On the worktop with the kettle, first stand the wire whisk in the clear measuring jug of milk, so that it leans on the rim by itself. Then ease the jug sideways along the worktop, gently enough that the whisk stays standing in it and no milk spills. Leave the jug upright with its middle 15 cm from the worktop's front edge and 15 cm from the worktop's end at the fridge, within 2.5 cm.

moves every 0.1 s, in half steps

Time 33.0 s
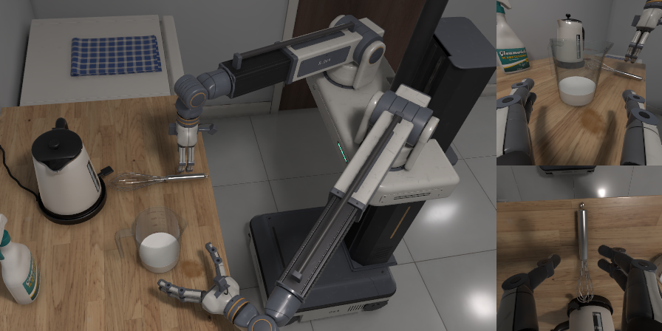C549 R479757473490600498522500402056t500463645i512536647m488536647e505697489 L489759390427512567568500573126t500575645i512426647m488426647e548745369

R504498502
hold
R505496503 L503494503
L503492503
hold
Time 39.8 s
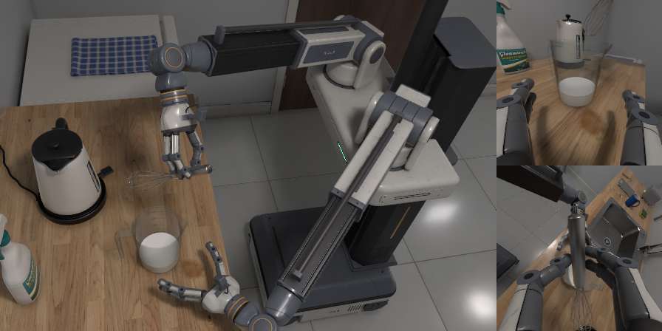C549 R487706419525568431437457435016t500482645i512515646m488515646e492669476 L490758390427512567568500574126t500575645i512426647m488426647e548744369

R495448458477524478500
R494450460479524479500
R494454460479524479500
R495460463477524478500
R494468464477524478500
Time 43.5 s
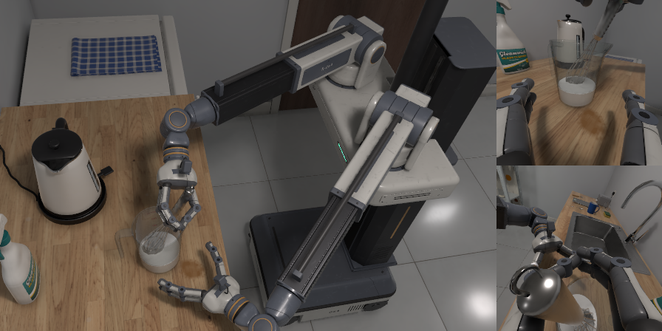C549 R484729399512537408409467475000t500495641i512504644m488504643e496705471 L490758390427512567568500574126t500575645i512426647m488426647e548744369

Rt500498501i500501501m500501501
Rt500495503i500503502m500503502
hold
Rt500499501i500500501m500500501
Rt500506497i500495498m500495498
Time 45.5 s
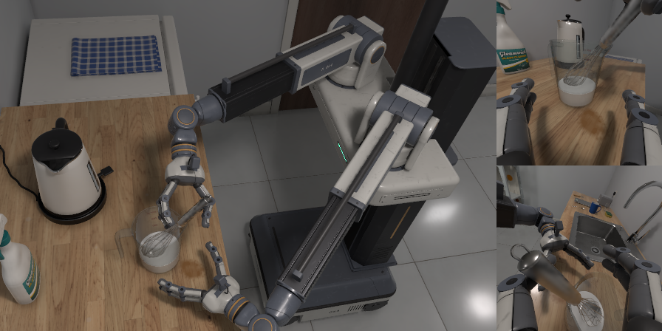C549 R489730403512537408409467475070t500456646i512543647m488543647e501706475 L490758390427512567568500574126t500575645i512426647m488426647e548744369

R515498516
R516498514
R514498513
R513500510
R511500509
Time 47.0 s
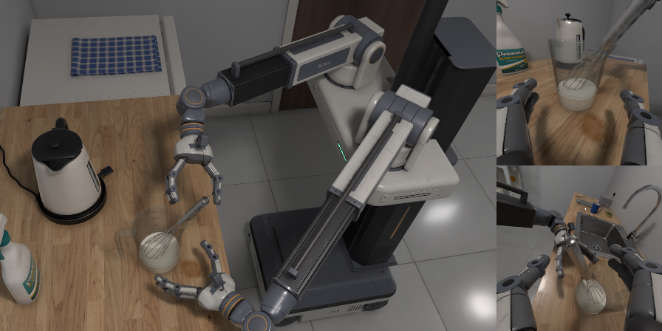C549 R492725419512537408409467475089t500446646i512552647m488552647e505702490 L486759393427512567568500573124t500571646i512430647m488430647e545745372

R504446605 L446508546t500499500i500501500m500501500
R506444606 L448508546t500497501i500503501m500503501
R507444604 L457506542t500503499i500499499m500499499
R510444604 L466504535
R512442603 L475502526i500498499m500498499
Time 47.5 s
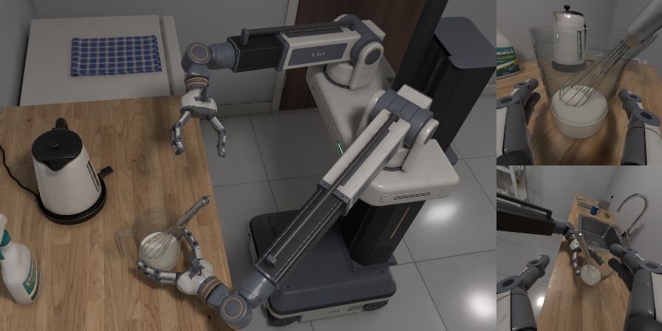C549 R493711445512537408409467475089t500446646i512553647m488553647e508691513 L473762403427512567568500573122t500570646i512431647m488431647e534747380

R514440603 L482500520t500497499i500503499m500503499
R515440602 L491498511t500488500i500512500m500512500
R514442599 Lt500488500i500512500m500512500
R513450587 Lt500491500i500512500m500512500
R510458573 Lt500503500i500500501m500499500
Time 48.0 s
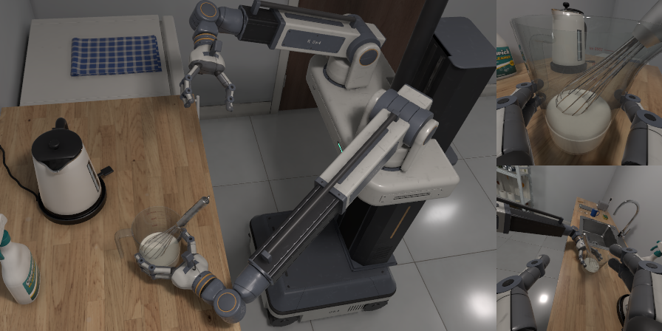C549 R496698468512537408409467475089t500446646i512553647m488553647e513681533 L471762406427512567568500573105t500562646i512440646m488441647e532748382

R508468550 Lt500500501i500503501m500501501
R505480531 Lt500495502i500505501m500503501
R502490514 Lt500492502i500506501m500506501
Lt500490502i500509501m500508501
Lt500490501m500508501
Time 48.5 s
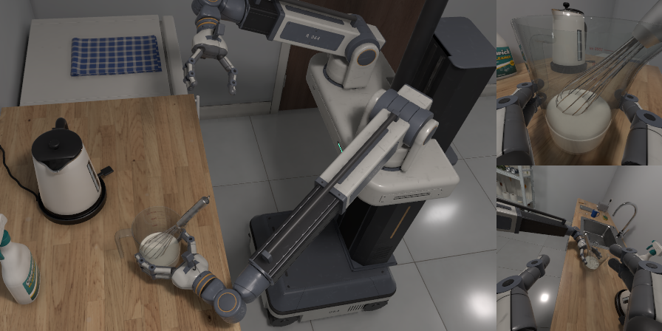C549 R497693478512537408409467475089t500446646i512553647m488553647e513677539 L471762406427512567568500574105t500563646i512440647m488441647e532748382

Lt500491501
hold
L502498505i500509501m500508501
L501496512
L501496522
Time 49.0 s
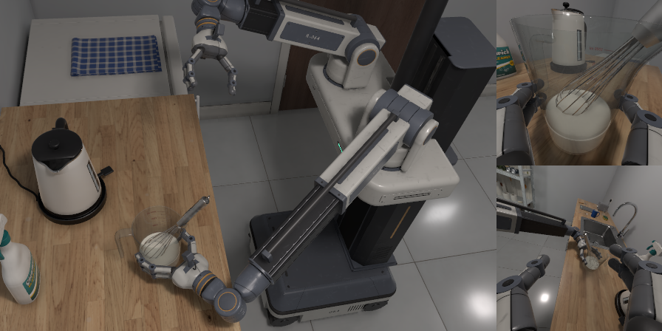C549 R497693477512537408409467475089t500446646i512553647m488553647e513677539 L471762406427512567568500574104t500562646i512440647m488442647e532748383

L498496532
L498498543
L496498551
L495496564
L495496573
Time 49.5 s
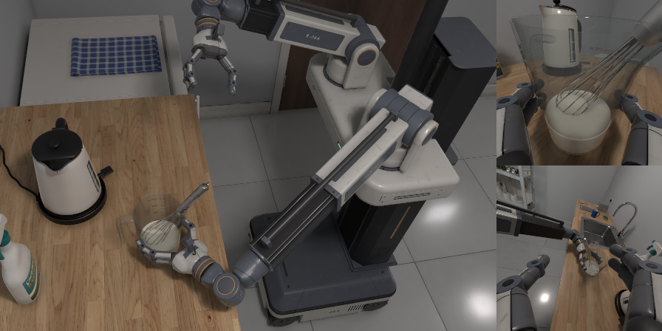C549 R497693477512537408409467475089t500446646i512553647m488553647e513677539 L470762417427512567568500574104t500562646i512440647m488442647e532747393

L494496579
L494496581
L493496583
L494496581
L492496580
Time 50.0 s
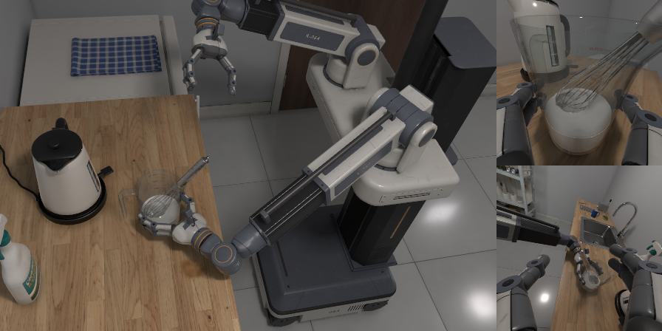C549 R497693477512537408409467475089t500446646i512553647m488553647e513677539 L468762437427512567568500574104t500562646i512440647m488442647e531747411

L492496580
L492496580
L492496580
L492496580
L491496582
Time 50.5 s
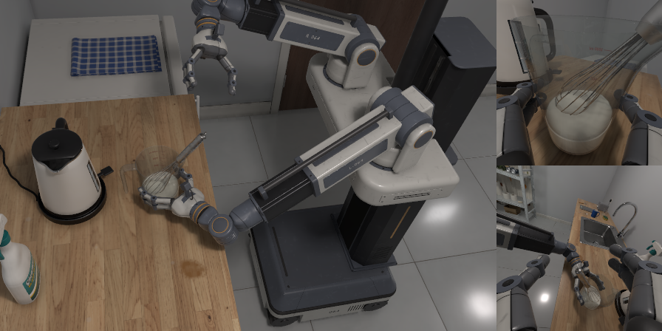C549 R497693477512537408409467475089t500446646i512553647m488553647e513677539 L465762458427512567568500574104t500562646i512440647m488442647e530746428

L489496581
L487496580
L488496578
L488496578
L488496578
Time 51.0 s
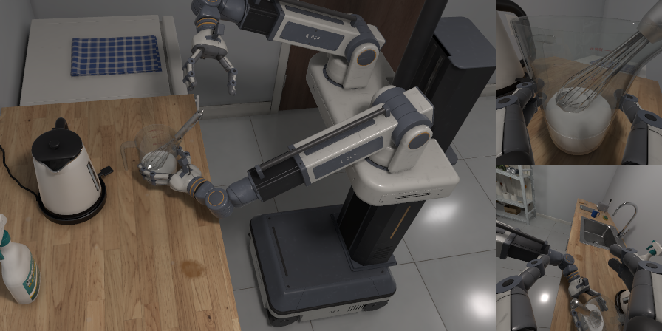C549 R497693477512537408409467475089t500446646i512553647m488553647e513677539 L462762476427512567568500574104t500562646i512440647m488442647e528746445

L487496580
L487496580
L487496580
L485496579
L486496577
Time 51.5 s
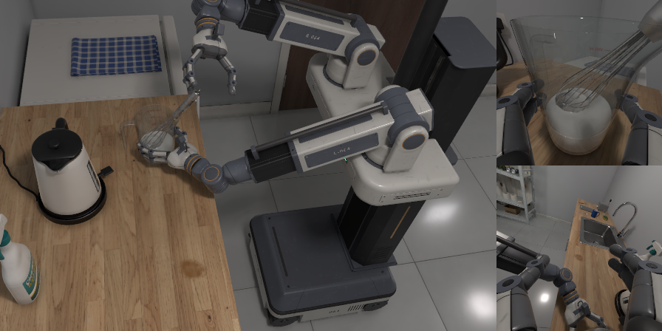C549 R497693478512537408409467475089t500446646i512553647m488553647e513677539 L457762498427512567568500574104t500562646i512440647m488442647e525746461

L487496576
L486496573
L487496567
L489496557
L492496545
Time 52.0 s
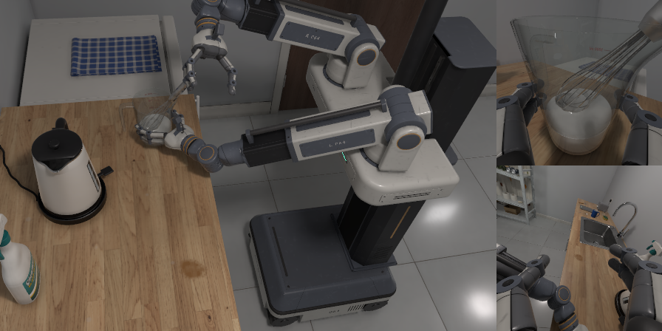C549 R497693478512537408409467475089t500446646i512553647m488553647e513677539 L453762516427512567568500574104t500562646i512440647m488442647e522746475

L495496535
L498496523
L500496515
hold
L501496503
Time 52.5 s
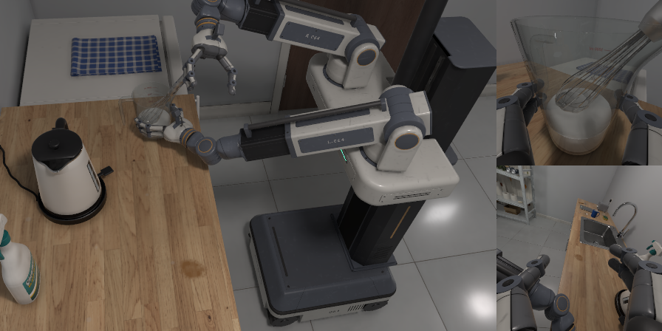C549 R497693478512537408409467475089t500446646i512553647m488553647e513677539 L452762522427512567568500574104t500562646i512440647m488442647e521746480

hold
hold
Lt500493501i500508501m500507501
Lt500498500i500503500m500502500
Lt500501500i500499500m500499500
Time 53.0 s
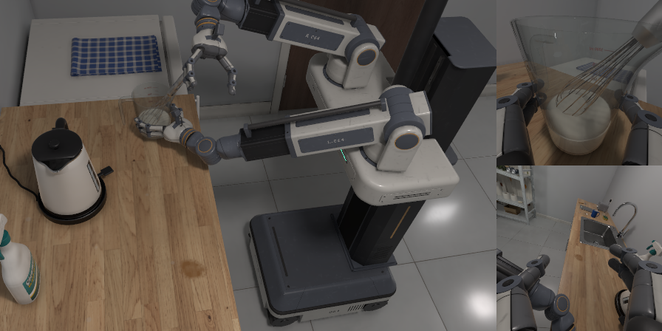C549 R497693478512537408409467475089t500446646i512553647m488553647e513677539 L452762522427512567568500574105t500563646i512440647m488442647e520746480

Lt500502500i500498500m500498500
Lt500503500i500497500m500497500
Lt500504500i500496500m500496500
L503498499t500506500i500493500m500492500
Lt500504500
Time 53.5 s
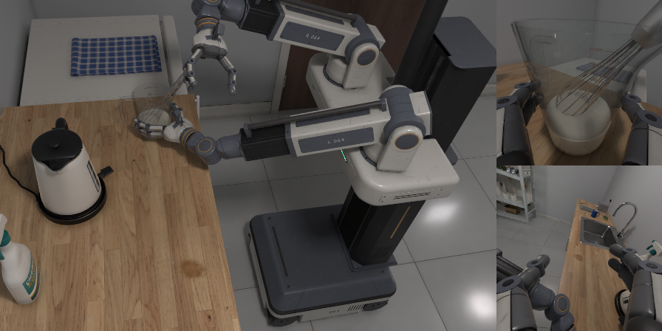C549 R497693478512537408409467475089t500446646i512553647m488553647e513677539 L452762522427511567568500573116t500568646i512435647m488436647e521746480

hold
hold
hold
hold
hold
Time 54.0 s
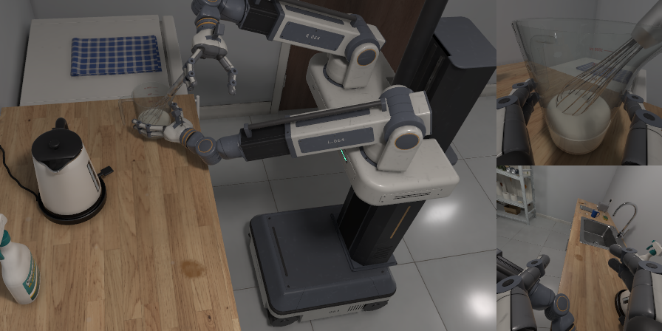C549 R497693478512537408409467475089t500446646i512553647m488553647e513677539 L452762521427512567568500574122t500570645i512431646m488431647e521746480

hold
L503496499t500503500i500497500m500497500
L507496494t500505500i500495500m500495500
L513496491
L525496479
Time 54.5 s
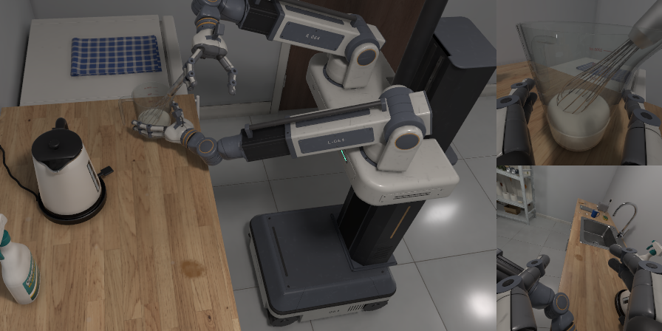C549 R497693478512537408409467475089t500446646i512553647m488553647e513677539 L453761521427512567568500573126t500575645i512426646m488427647e522746479

L537494467
L553488452
L564482443
L571478438
L571474438
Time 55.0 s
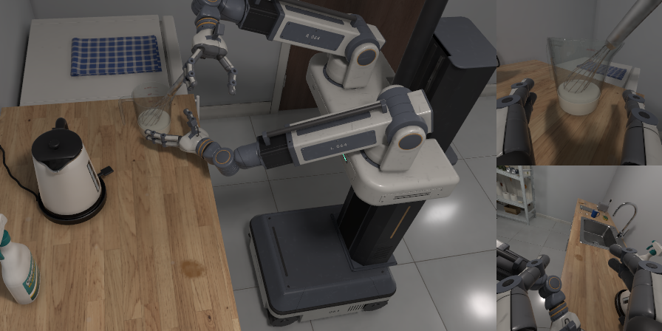C549 R497693478512537408409467475089t500446646i512553647m488553647e513677539 L467759508427512567568500574126t500575645i512426646m488426647e535742469

L560474446
L548478458
L533484471
L520488481
L509492491
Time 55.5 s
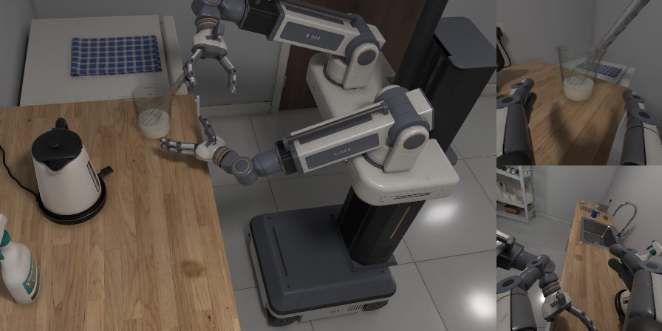C549 R497693478512537408409467475089t500446646i512553647m488553647e513677539 L478754498427512567568500574126t500575645i512426646m488426647e545738462

L503496497
hold
hold
hold
hold
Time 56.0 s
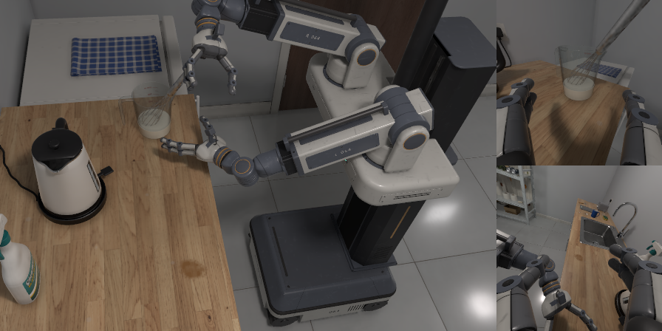C549 R497693478512537408409467475089t500446646i512553647m488553647e513677539 L478754498427512567568500574126t500575645i512426646m488426647e546738461

hold
hold
hold
hold
hold
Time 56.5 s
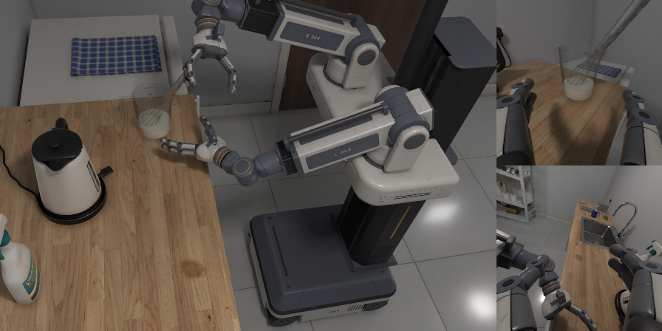C549 R497693478512537408409467475089t500446646i512553647m488553647e513677539 L478754498427512567568500574126t500575645i512426646m488426647e546738462

hold
hold
hold
hold
hold
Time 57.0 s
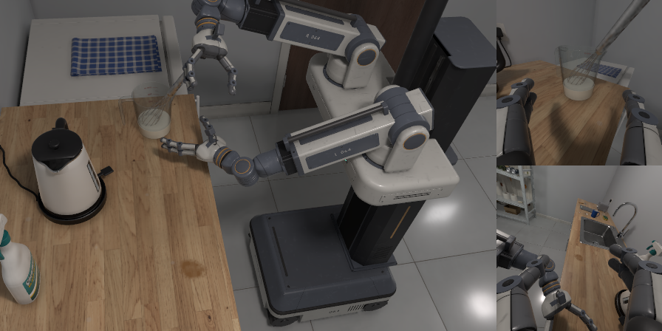C549 R497693478512537408409467475089t500446646i512553647m488553647e513677539 L478754498427512567568500574126t500575645i512426646m488426647e546738462

hold
hold
hold
hold
hold
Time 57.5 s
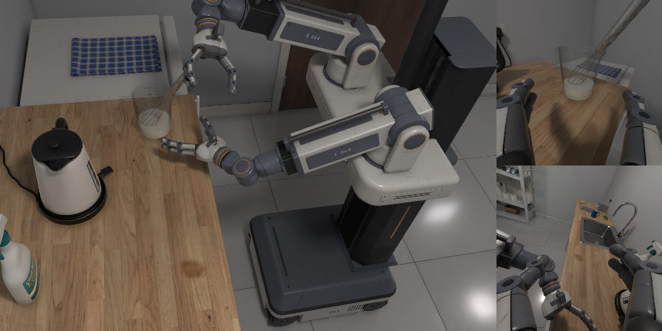C549 R497693478512537408409467475089t500446646i512553647m488553647e513677539 L478754498427512567568500574126t500575645i512426646m488426647e546738462

done
